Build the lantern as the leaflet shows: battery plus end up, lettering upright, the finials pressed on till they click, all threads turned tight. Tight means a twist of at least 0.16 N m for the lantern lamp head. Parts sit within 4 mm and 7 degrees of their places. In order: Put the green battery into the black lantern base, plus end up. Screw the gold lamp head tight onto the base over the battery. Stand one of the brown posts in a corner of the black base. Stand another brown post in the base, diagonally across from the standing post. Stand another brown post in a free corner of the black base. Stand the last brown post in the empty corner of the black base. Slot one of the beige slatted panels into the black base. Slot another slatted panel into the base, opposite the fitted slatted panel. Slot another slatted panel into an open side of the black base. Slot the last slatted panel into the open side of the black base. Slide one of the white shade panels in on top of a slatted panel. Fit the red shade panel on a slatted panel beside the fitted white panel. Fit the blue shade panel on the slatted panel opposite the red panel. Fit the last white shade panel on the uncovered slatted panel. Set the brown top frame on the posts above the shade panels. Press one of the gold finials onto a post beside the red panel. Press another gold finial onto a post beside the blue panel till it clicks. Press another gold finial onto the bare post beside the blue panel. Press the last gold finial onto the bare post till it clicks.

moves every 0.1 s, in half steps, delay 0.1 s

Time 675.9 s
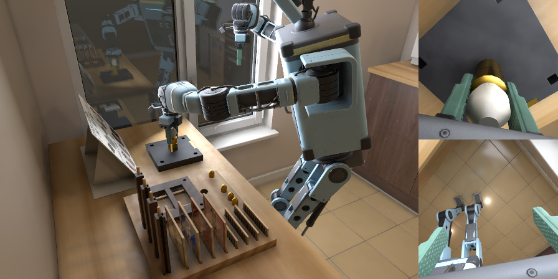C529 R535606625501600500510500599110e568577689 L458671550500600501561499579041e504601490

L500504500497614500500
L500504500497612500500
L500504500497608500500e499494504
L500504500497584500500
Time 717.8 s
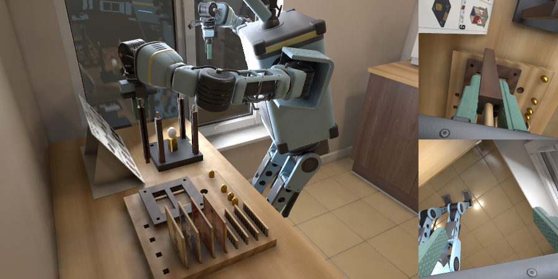C529 R498606653501600500490500599110e546581705 L441617498500600500590500543021e498574453

L483518626
L483522626
L483522629e464504600
L485520624e469502606
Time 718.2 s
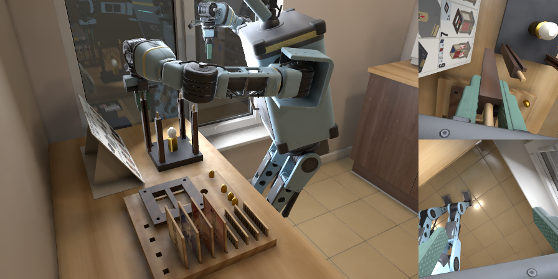C529 R498606653501600500490500599110e546581705 L438621526501600500590499543021e489575473

L485520624e476506613
L485524619e485510613
L486530612e493514613
L491542573e501522572
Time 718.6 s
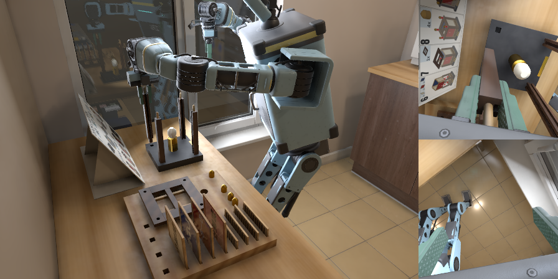C529 R498606653501600500490500599110e545581705 L434626552501600500590499543021e485578498

L495546532
L499534504501500501500
hold
L499500499
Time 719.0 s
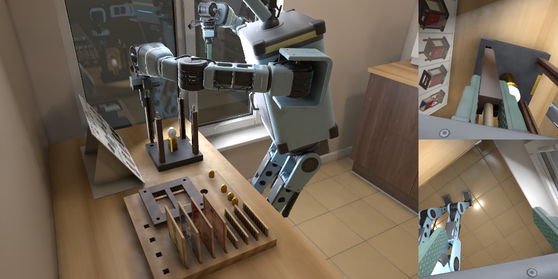C529 R497606653501600500490500599110e546581705 L433634559500600500590500543021e485581503

hold
hold
hold
hold
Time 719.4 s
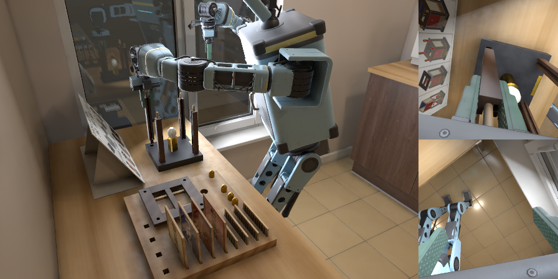C529 R498606653501600500490500599110e546581705 L433634559500600501590500543021e485581502

hold
L501504501
L501508501
L500512500
L500512500
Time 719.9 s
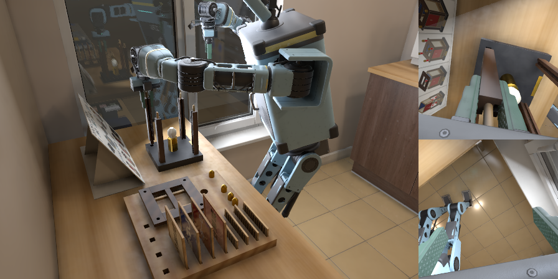C529 R498606653501600500490500599110e546581705 L433635559500600501590500543021e485582502

L500512500
L501512499
L501512499
L500512500
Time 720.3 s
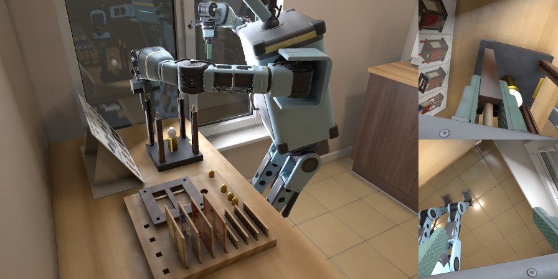C529 R498606653501600500490500599110e546581705 L433638559500600501590500543021e485583502

L500512500
L500510500
L500510500
L500512500
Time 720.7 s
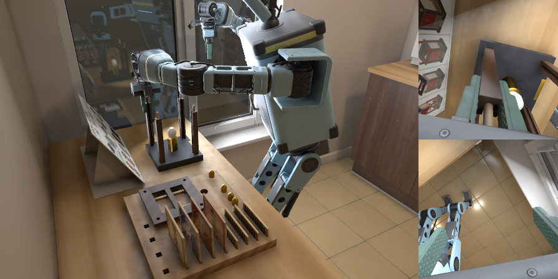C529 R498606653501600500490500599110e546581705 L433640559500600501590500543021e485585502

L500512500
L500510500
L500508500
hold
